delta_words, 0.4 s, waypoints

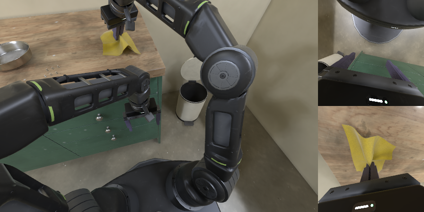R -173 289 562, -36 82 44, -78 0 -63, 3. L -64 532 276, 1 100 -2, -97 0 -25, 110. Camera 1237, 0 82 58, 100 0 0

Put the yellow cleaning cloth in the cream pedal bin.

R right 61 up 97 away 11 tipaway 8 tipleft 7 open 3 L right 0 tipaway 0
